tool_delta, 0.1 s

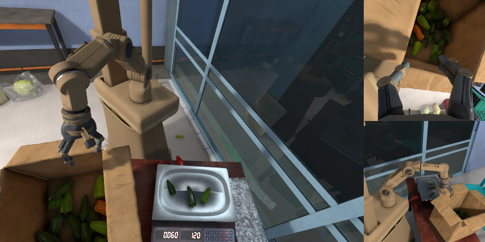R -221 448 245, -6 97 -25, -72 -21 -66, 56, tips 0 -36 122, 10 34 123, -10 34 123. Camera 825, 10 73 67, 99 -14 0

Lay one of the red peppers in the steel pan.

R484454480507496502501t500500500i500500500m500501500
